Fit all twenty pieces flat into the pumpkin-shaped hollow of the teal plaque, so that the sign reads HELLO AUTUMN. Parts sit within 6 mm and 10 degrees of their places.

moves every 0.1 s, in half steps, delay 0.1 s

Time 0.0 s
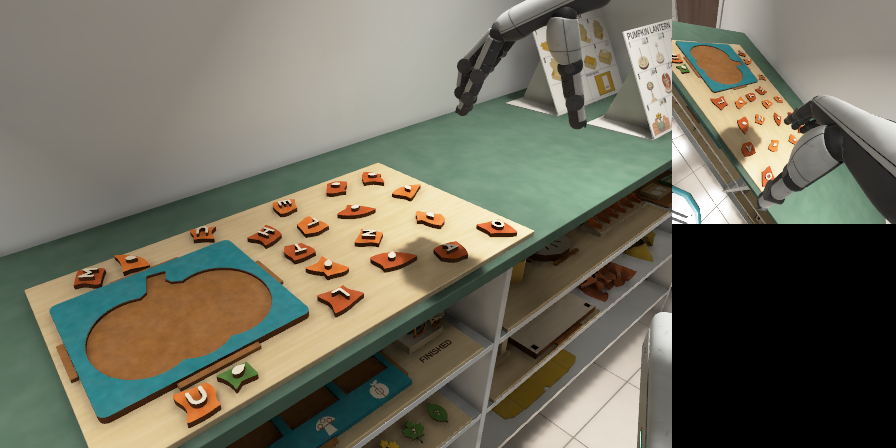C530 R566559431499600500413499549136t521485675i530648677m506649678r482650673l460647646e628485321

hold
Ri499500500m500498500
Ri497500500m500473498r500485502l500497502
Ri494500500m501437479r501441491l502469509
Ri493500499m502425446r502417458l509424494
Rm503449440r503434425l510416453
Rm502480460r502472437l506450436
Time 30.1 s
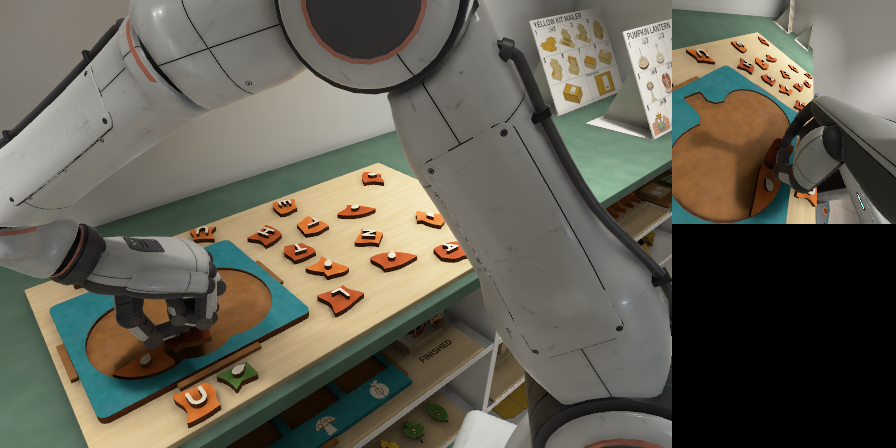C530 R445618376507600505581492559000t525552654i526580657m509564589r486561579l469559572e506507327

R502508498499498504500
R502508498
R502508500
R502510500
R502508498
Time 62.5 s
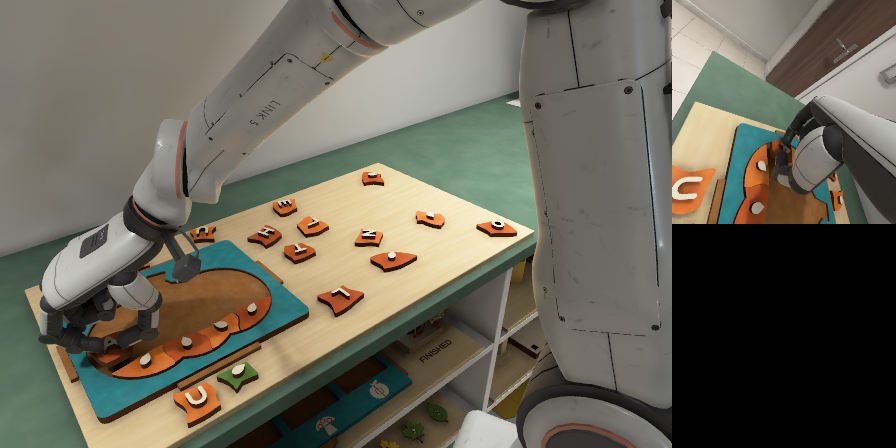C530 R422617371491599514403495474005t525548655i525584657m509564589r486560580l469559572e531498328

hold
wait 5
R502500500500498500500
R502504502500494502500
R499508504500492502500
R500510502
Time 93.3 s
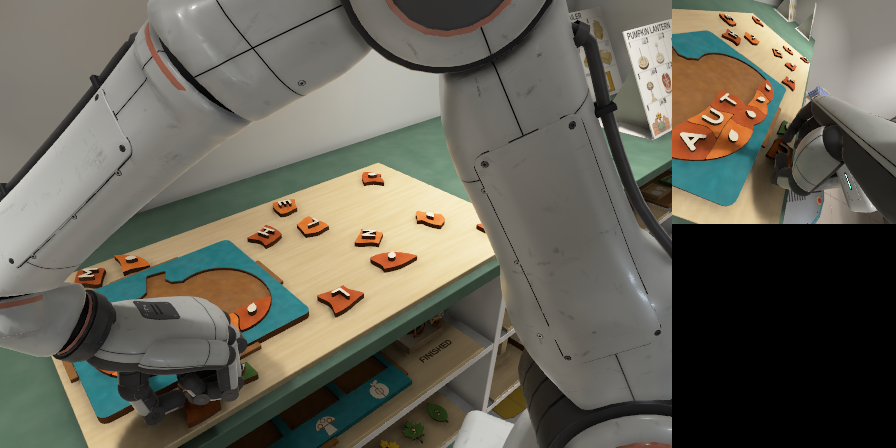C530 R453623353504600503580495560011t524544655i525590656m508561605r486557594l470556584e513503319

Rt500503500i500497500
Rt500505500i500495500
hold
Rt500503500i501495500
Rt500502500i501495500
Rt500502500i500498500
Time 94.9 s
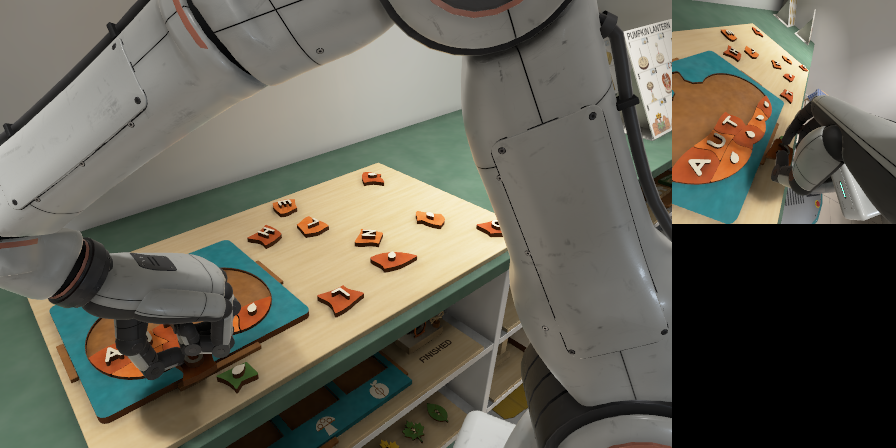C530 R451612366504600502580495560004t525547654i526584657m509562593r486558583l469558575e516502322

R480508629
R484518609502498500500m500502498r499502498l500501498
R488522579
R493520544
R499516516m500501499r500501499
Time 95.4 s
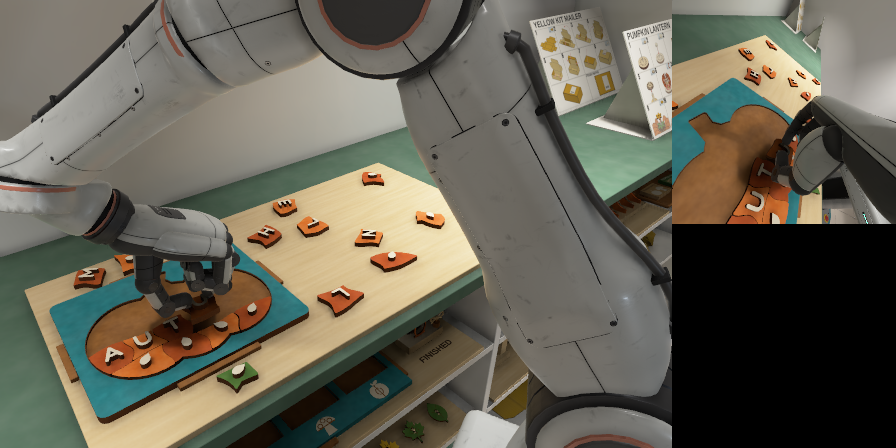C530 R447616391505600501579495561005t525547655i526584657m509564590r485560580l469559573e508508332

hold
R502502498
hold
hold
hold
hold
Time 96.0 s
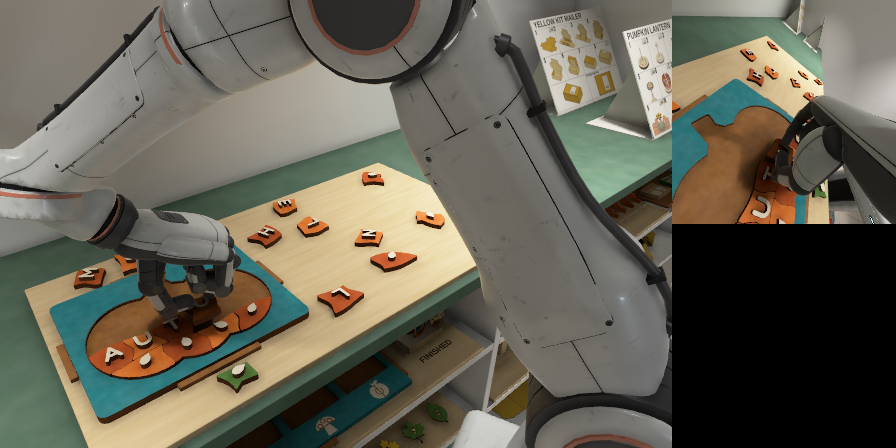C530 R447617391504600503579495561005t525547655i526584657m509564589r486561580l469559572e508508332

hold
R500500500500498502500
R500504500501498504500
R500508500501498504500
R502510498
R502510498
R502508500
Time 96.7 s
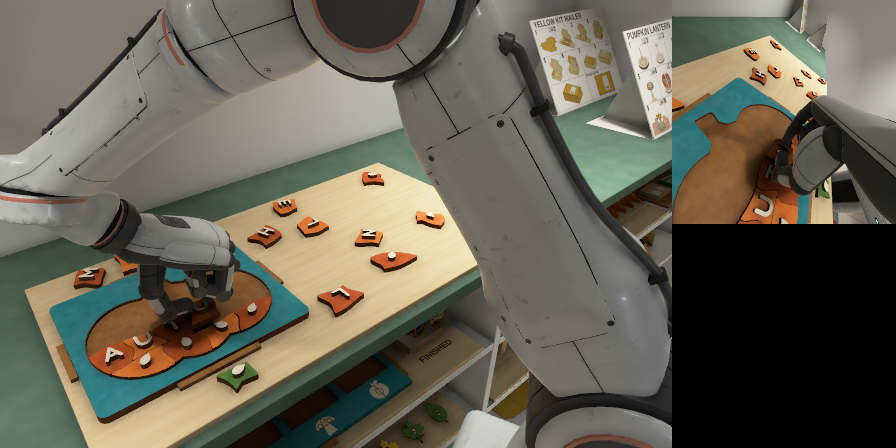C530 R446620391502600503578496562005t525547655i526584657m509564589r486561580l469559572e508507332

R502508500
R502508498
R501506494
R501502494
R501502496
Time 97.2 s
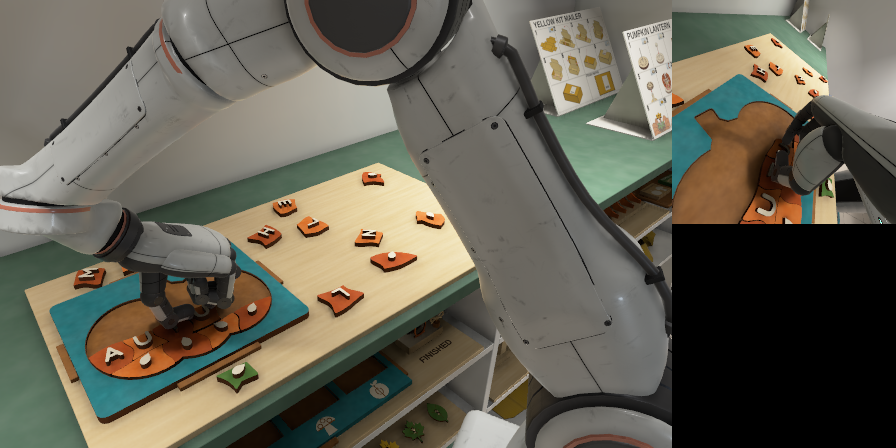C530 R446622390502600503578497562005t525547655i526584657m509564589r486561580l469559572e507508332

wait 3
Ri501495498
Rt500502499i500498499
R502498500t500499500i500501500
hold
Rt500498500i500502500
Ri499503500m500498506r500499502l501497503
Rm500497510r500497509l501497505
Rm500498511r500499507l501498508
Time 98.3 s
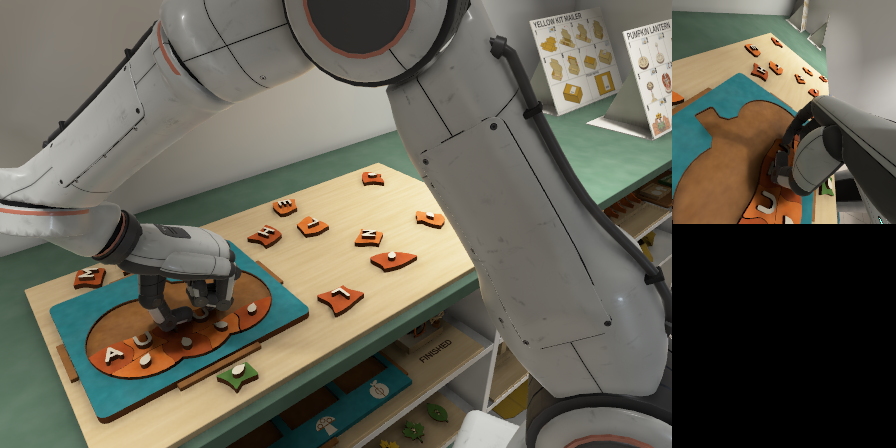C530 R446622390502600503578497562008t524545654i525587657m509563593r486560581l469557574e507508332

Rm500500509r500499503l501499506
Rm500501505r500500503l501499505
Rm500500503
Rr500500503l500500503
Rm499500502r500500503
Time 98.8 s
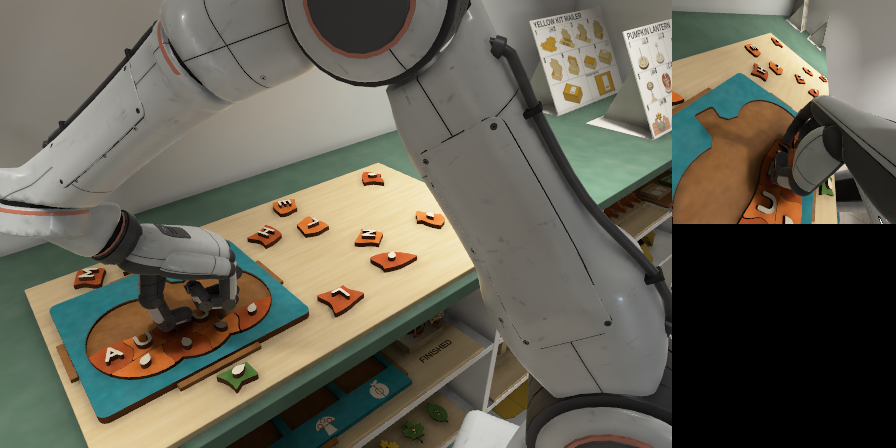C530 R446622390502600503578497562008t524545654i525588657m509561604r486558590l470555583e507508332

Rt500499500i500502500r500500503
R502490498t500497500i500504500m500501501r500499502
R502480500r500499502
R495468503500498500500
R486462509500492500500
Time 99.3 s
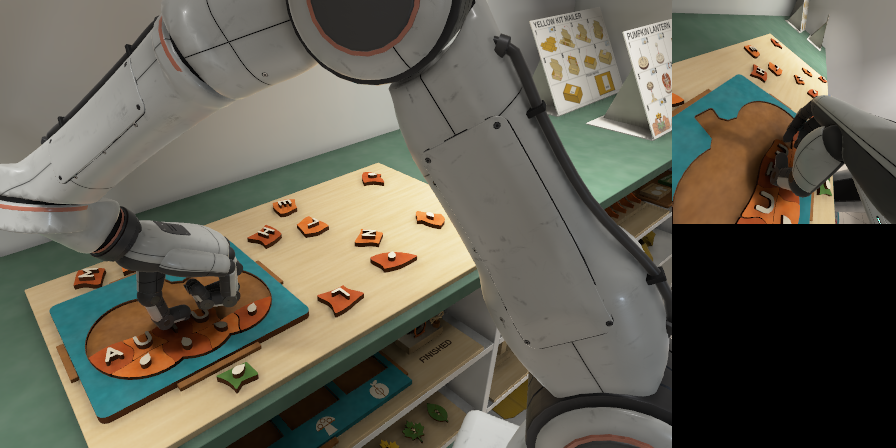C530 R446619390502600503578497562013t524543654i525592657m509562606r486557594l469556584e508507332

R461464523500480500500
R433472537500466500500
R410482551500454498500
R398492559502446498500
R389498563502442500500
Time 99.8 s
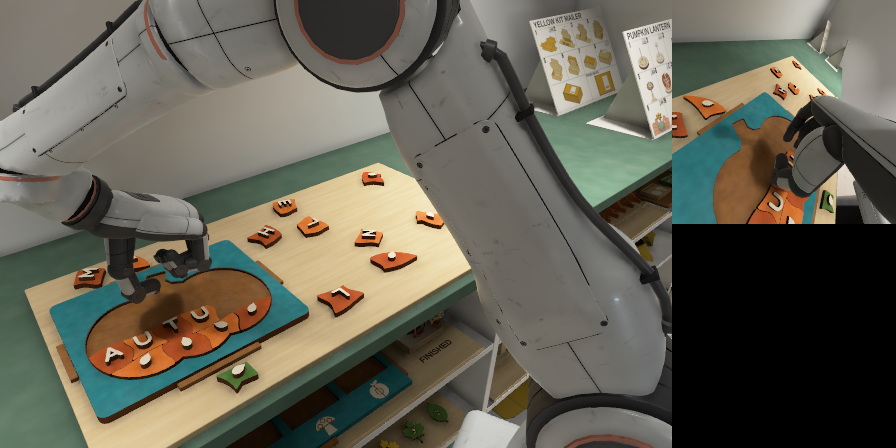C530 R432612398502600503561496579013t524542654i525592657m509562606r486557594l470556584e505510333

R389500563502442502500
R389504561502444502500
R394512560502446502500
R410524551501454504500
R433530537503466505500
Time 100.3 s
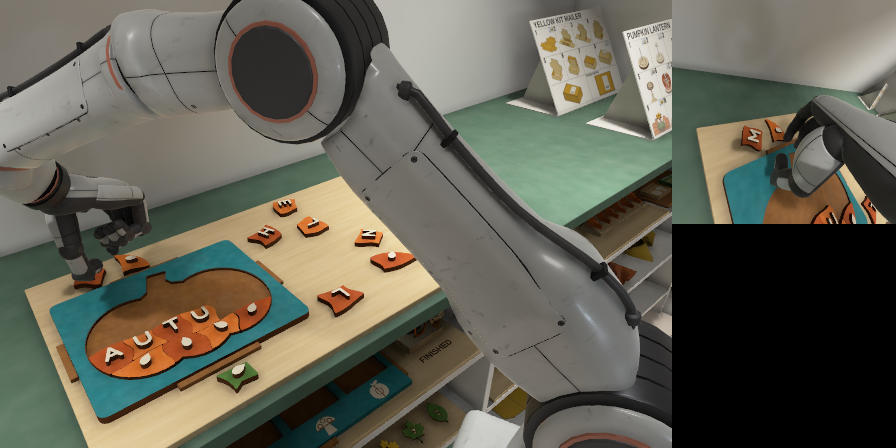C530 R399615416503600504509496600013t524542654i525592657m509562606r486557594l470556584e491523342

R463528523503480505500
R484522509501490506500
R497512504
hold
hold
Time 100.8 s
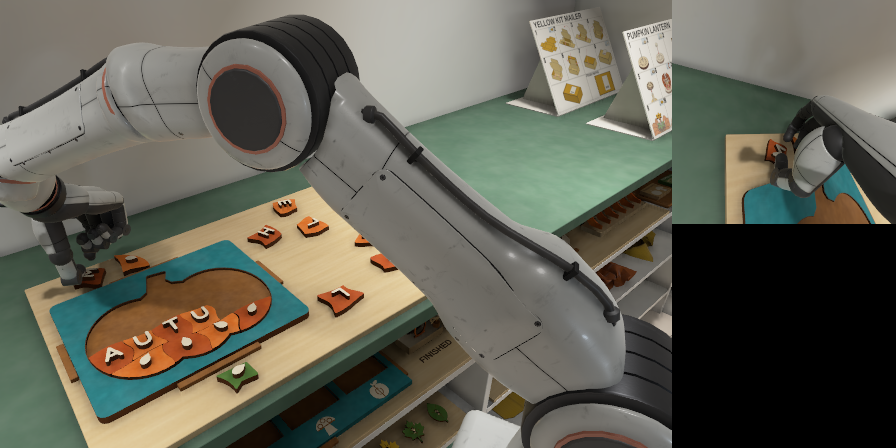C530 R392621420500600504496496600013t524542654i525592657m509562606r486557594l470556584e489526344

hold
hold
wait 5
R500506498
R501514496
R503514496
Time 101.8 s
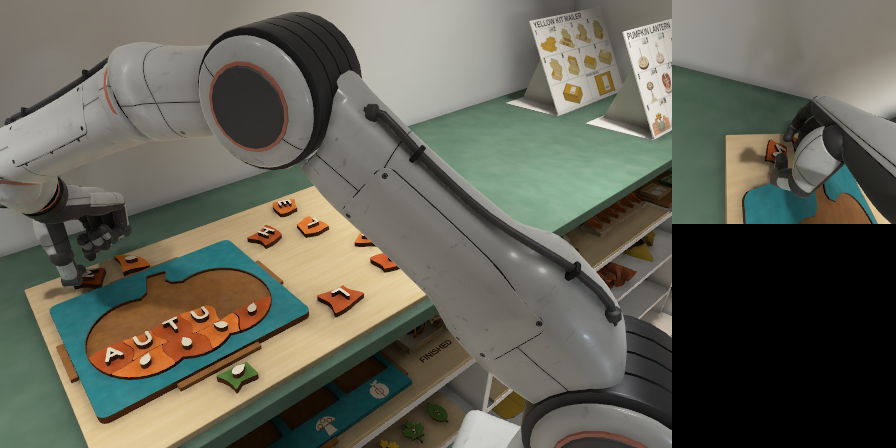C530 R392622420499600505496495600013t524542654i525592657m509562606r486557594l470556584e489527344

R502508498
R502502500
hold
R502498500
hold
Rt500504500i500497500
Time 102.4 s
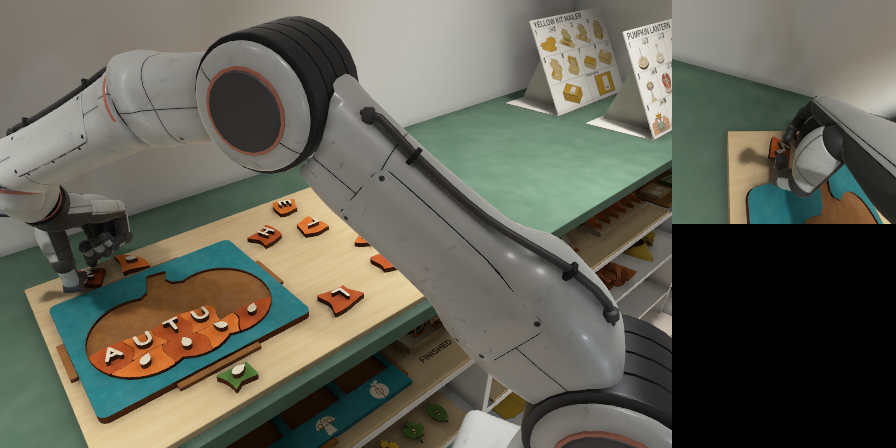C530 R392624419500600505496495600013t524542654i525592657m509562606r486557594l470556584e489527344

Rt500507500i500495500
Rt500505500i500495500
Ri501494500
Rt500497500i500499499
Rt500500499i500497498m500500498r500500498l501500499
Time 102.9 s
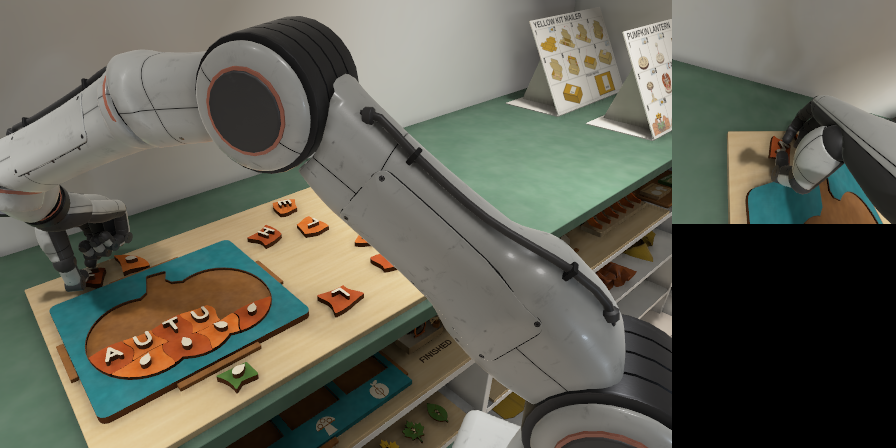C530 R392624419499600505496495600006t524546655i525587657m509562606r486557594l470556584e489527344

Rt501503498i501496498m500499495r500500496l501500496
Rt501506498i501493498r500500496
R502496500m500500495r500500496l501501496
R502486500m500500495r500500496l501501496
R502472498m500500496r500500496
